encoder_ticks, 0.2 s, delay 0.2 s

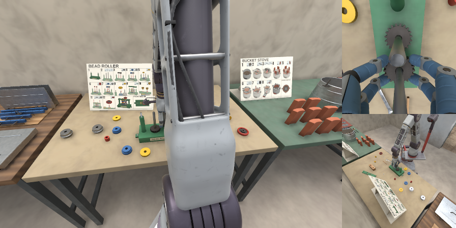R joints 44 18 126 0 36 3, 609 -297 85, 0 0 -100, 68 -73 0, 31, tips 19 -23 146, 18 24 146, -18 24 146, -18 -24 147. Torso joints 344. Head -56 37. Camera 283 118 530, 45 -66 -60, -82 -57 0
2550,2253,3476,2047,2460,2081,31,19,-23,146,18,24,146,-18,24,146,-18,-24,147,344,1417,2469

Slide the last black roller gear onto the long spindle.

2550,2253,3476,2047,2461,2081,36,19,-26,146,18,27,147,-18,27,146,-18,-26,147,344,1418,2469
